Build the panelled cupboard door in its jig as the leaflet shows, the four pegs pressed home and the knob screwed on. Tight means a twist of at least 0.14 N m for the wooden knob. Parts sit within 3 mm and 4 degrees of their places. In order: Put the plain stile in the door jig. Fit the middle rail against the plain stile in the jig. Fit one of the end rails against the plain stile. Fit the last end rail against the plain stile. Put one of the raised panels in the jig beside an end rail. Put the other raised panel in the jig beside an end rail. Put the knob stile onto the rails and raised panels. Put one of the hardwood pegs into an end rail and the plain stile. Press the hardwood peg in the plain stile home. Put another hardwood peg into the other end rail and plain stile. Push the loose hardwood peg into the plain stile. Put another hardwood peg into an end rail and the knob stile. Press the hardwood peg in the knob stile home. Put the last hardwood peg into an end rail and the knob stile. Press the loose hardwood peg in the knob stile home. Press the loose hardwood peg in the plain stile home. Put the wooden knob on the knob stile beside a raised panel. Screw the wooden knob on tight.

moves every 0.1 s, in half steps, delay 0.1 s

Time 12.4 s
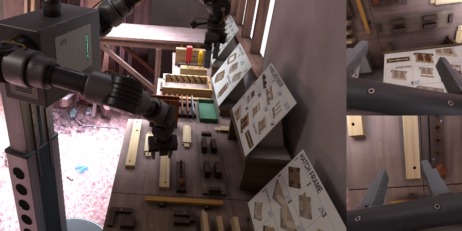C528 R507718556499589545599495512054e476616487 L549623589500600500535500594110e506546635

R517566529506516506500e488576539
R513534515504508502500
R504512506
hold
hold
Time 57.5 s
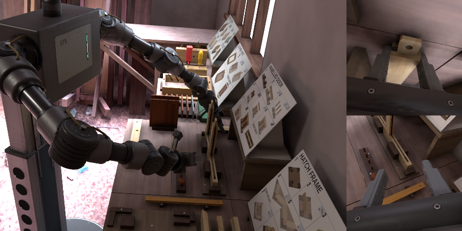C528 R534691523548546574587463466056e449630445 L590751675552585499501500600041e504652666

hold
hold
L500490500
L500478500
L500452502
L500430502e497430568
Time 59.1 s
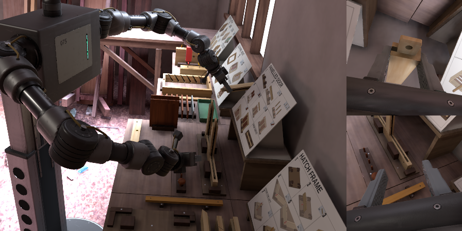C528 R534691523548546574587463466056e449630445 L589689682564576510483501599041e494614701

L446396456552540490500
L441420434564554491500
L442446412574566493500
L446470396576572495500
L451490384578574497500
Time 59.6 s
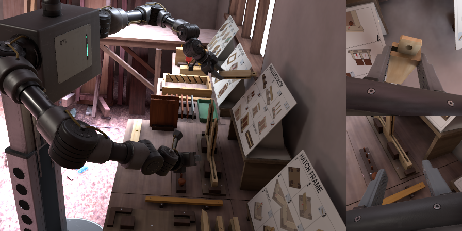C528 R534691523548546574587463466056e449630445 L575668668576563515521454586041e485608708

L453502376576576497500
L453508372574574495500e537510470
L453510370570572493500e541512464
L455510368568570491500e546516458
L457512368566568491500e548524452
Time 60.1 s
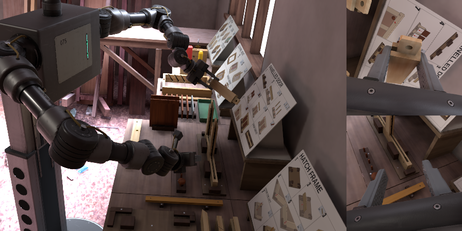C528 R534691523548546574587463466056e449630445 L563669637585553500553417517041e493610702

L458510364566564487500e554530444
L465508369559558486500e552530438
R500500500 L476506401546544488500e540520446
L485502433530528493500e534516457
L492500454520518493500e523514463
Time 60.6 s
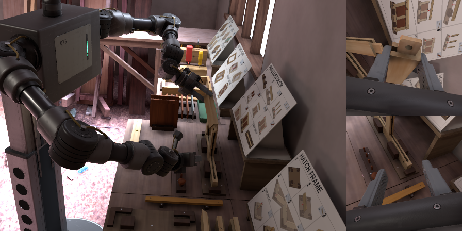C528 R534691523548546574587463466056e449630445 L555671608586549484537420453041e505616688

L494500458518516493500e522516461
L494504460520516493500e520524461
L494500454518516495500e507558468
L498504450522514495500e487606475
L502508440530516493500e478624463
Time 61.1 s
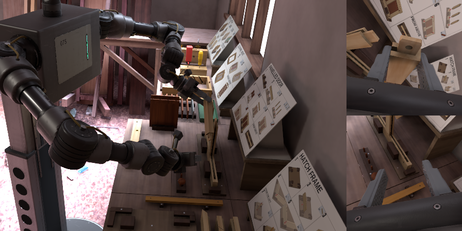C528 R534691523549546574587463466056e449630445 L553672597586547479525427436041e510623679

L505510432536518489500e495598438
L511512417540520488500e516564413
L524524401550520490500
L536540390560518492500
L544558392566516497500
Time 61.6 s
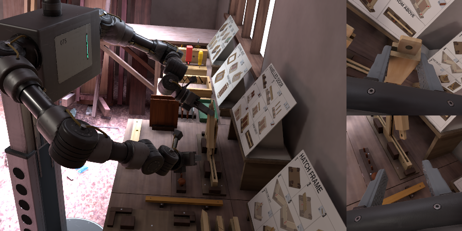C528 R534691523549546574587463466056e449630445 L557677577586547483508454412041e510645662

L544566406566512501500
L535572429554508504500
L524564451540504502500
L515548477522502501500
L506530494508500502500
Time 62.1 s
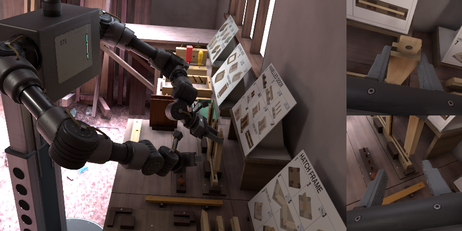C528 R534691523549546574587463466056e449630445 L565693558586552499500498400041e515646628

L502512502
hold
hold
L500500500
hold
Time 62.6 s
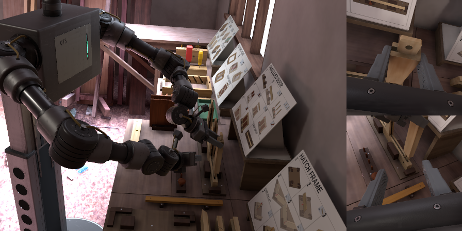C528 R534691523548546574587463466056e449630445 L566696558585552500500500400041e516645625

hold
L500500500
L500504500
L498510498
L498514498
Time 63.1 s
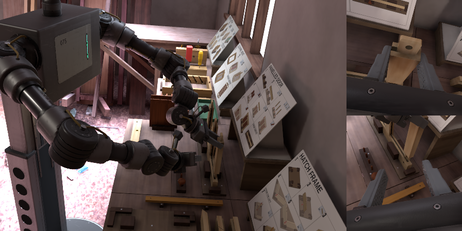C528 R534691523548546574587463466056e449630445 L566696558585552500500500400041e516645625

L500514498500500502500
L500512500
L500508500
hold
hold
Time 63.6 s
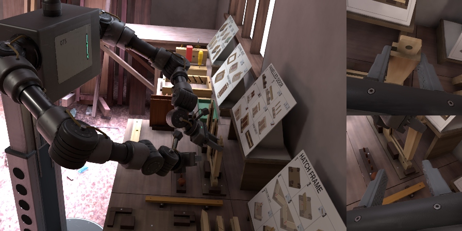C528 R534691523548546574587463466056e449630445 L566699557585553500500500400041e516644624

hold
L498500500
L498504500
L500510500
L500518500
L500524500
L500522500
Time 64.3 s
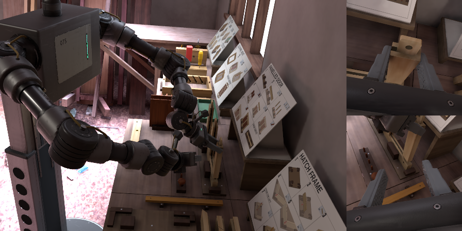C528 R534691523548546574587463466056e449630445 L566702557585553500500500400041e516643623

L500514500
L500508500
hold
hold
hold
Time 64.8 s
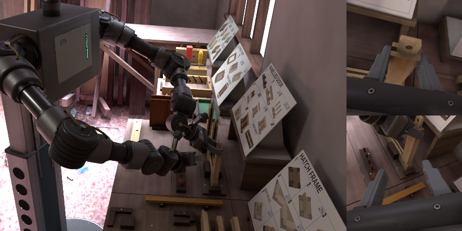C528 R534691523549546574587463466056e449630445 L566704557585553500500500400041e517643622

hold
L500502500500500500513
hold
hold
hold
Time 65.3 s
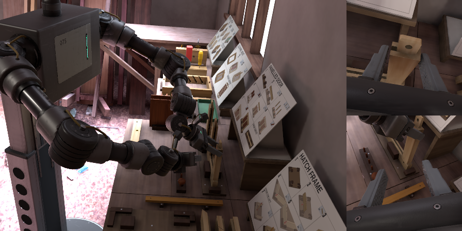C528 R534691523549546574587463466056e449630445 L566705557585553500500500400054e517643622

L494496500
L482490501
L464480501500502500500
L446472504500506500500
L431470517498516500500
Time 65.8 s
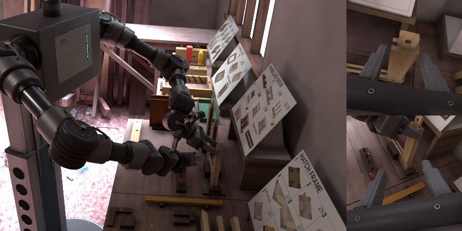C528 R534691523548546574587463466056e449630445 L562703557585553500500500400054e515646624

L419476537496532502500
L426480559498540508469
L449486576503540516500e542382608
L469492585505538520500e535346615
L486492603507536526500e508352638
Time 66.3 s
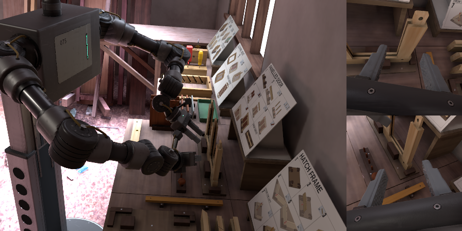C528 R534691523548546574587463466056e449630445 L545697569578558476472498404047e517640644

L493490620509536534500
L489490633512528540500
L478498641512520544500
L464508640512508546500
L454512636514500545500e443454584
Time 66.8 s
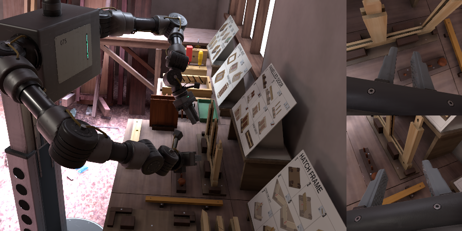C528 R534691523548546574587463466056e449630445 L542696600550580467452494412023e512614678

L443516632516494545500e449462570
L435514633516488545500e448468562
L429514635516482543500
L427512635516478543500
L427512633518476543500
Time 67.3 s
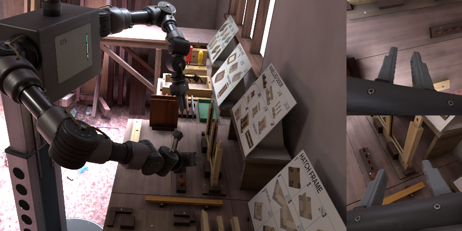C528 R534691523549546574587463466056e449630445 L527699632520596481463489408023e498605697

L429508631518472541500
L433504631520468539500
L437502633520464537500
L451500614517468529500
L467500585515476521500
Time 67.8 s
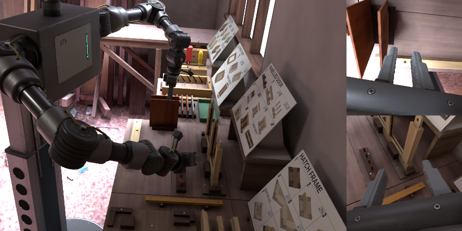C528 R534691523548546574587463466056e449630445 L511700665490599496491496401023e485605708

L482498551511486514500
hold
hold
hold
hold
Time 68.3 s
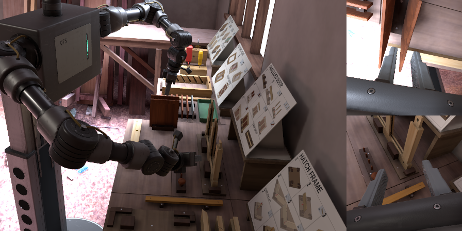C528 R534691523548546574587463466056e449630445 L508700673483598501499501400023e482605711

L498520502
L498542500
L496570496502498500500
L496584494504498500500
L494584496
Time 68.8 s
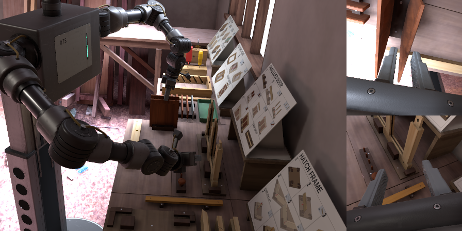C528 R534691523549546574587463466056e449630445 L507710673482598502500502400023e484607709

L496570498502500498500
L496548500
L496530500
L498514500
L500504498
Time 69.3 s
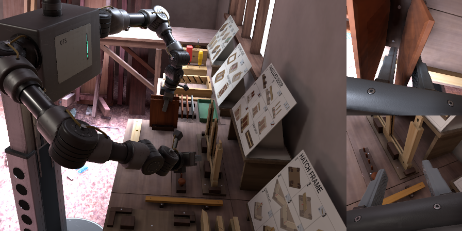C528 R534691523549546574587463466056e449630445 L506724673483598503500503400023e490612704

hold
L500500500500500500477
hold
hold
hold
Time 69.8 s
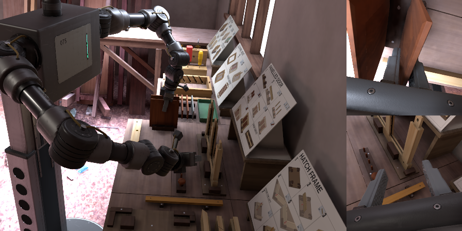C528 R534691523548546574587463466056e449630445 L506724673483599503500503400013e490613704

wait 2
L500490500
L500478498
L502456498
L506438494
L521422481500504500500
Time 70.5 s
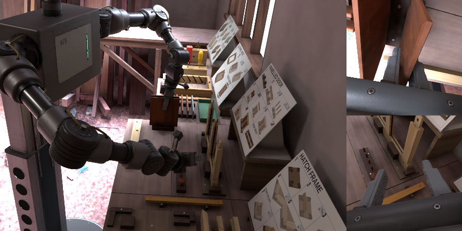C528 R534691523548546574587463466056e449630445 L507720673483599503500503400013e489611705

L540418462500508500500
L564420445500516500500
L577424435498524500500e560470452
L585426430498532498500e568454439
L585426428498540498500e569442431
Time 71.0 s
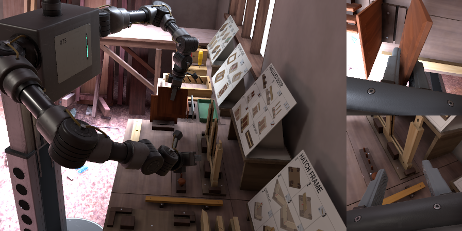C528 R534691523549546574587463466056e449630445 L518701663484599504490502400013e494605701

L581426431498548496500e565436421
L581424431498556496500e559434418
L583424431498566496500e552424410
L583426433500574498500e546434408
L583426433500582498500e540438404
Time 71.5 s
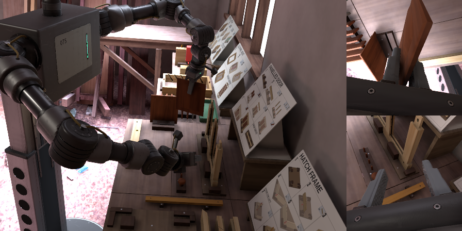C528 R534691523548546574587463466056e449630445 L538683646489599508449501414013e510589681

L583426433500588500500e534444401
L581428437502594502500
L576434441504596502500
L560454452504580502500
L541480466504556502500
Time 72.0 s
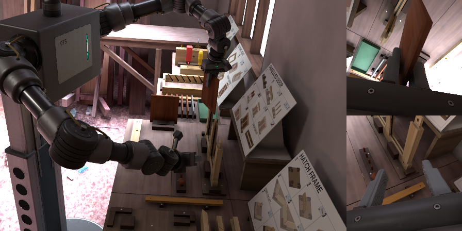C528 R534691523548546574587463466056e449630445 L559665629496599515404500473013e517576656

L521502483502532500500
L506514496
L500512502500502500500
L498504502
hold
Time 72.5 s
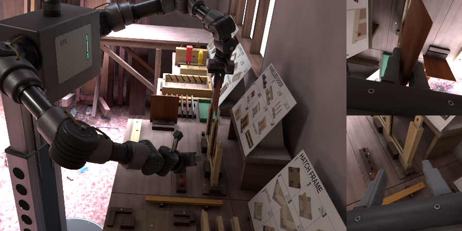C528 R534691523548546574587463466056e449630445 L564665625500599517400500500013e519575648

hold
hold
hold
L500502502
L500508502
